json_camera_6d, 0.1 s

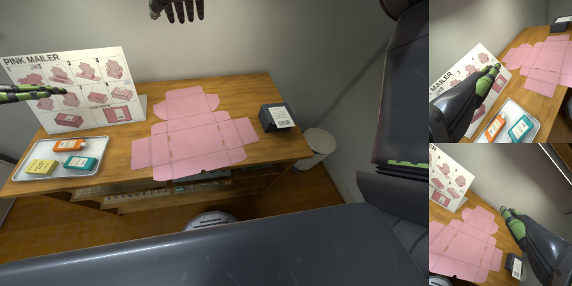R -72 -191 311, 0 54 84, -15 -83 54, 30, tips 56 104 75, 26 143 97, 4 153 102, -17 145 98, -39 121 88. L -486 -66 420, 23 55 80, -39 81 -44, 27, tips 55 -104 75, 27 -143 97, 5 -149 108, -17 -145 97, -39 -121 87. Base. Head -9 57. Camera 1353, 0 -54 -84
{"right": {"position": [-0.072, -0.191, 0.311], "rotation": [-0.989, 0.124, -0.081, -0.148, -0.832, 0.535], "gripper": 0.030, "thumb": [0.056, 0.104, 0.075], "index": [0.026, 0.143, 0.097], "middle": [0.004, 0.153, 0.102], "ring": [-0.017, 0.145, 0.098], "little": [-0.039, 0.121, 0.088]}, "left": {"position": [-0.486, -0.066, 0.420], "rotation": [0.893, 0.211, -0.397, -0.388, 0.807, -0.445], "gripper": 0.027, "thumb": [0.055, -0.104, 0.075], "index": [0.027, -0.143, 0.097], "middle": [0.005, -0.149, 0.108], "ring": [-0.017, -0.145, 0.097], "little": [-0.039, -0.121, 0.087]}, "base": [0.000, 0.000, 0.000], "head": [-0.149, 0.998]}

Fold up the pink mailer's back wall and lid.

{"right": {"position": [-0.072, -0.190, 0.311], "rotation": [-0.989, 0.123, -0.082, -0.148, -0.831, 0.536], "gripper": 0.030, "thumb": [0.056, 0.104, 0.075], "index": [0.027, 0.143, 0.097], "middle": [0.004, 0.153, 0.102], "ring": [-0.017, 0.145, 0.097], "little": [-0.040, 0.123, 0.086]}, "left": {"position": [-0.480, -0.061, 0.485], "rotation": [0.791, 0.360, -0.496, -0.554, 0.765, -0.329], "gripper": 0.028, "thumb": [0.055, -0.104, 0.075], "index": [0.027, -0.143, 0.097], "middle": [0.005, -0.154, 0.102], "ring": [-0.017, -0.145, 0.097], "little": [-0.040, -0.123, 0.086]}, "base": [0.000, 0.000, 0.000], "head": [-0.148, 0.999]}
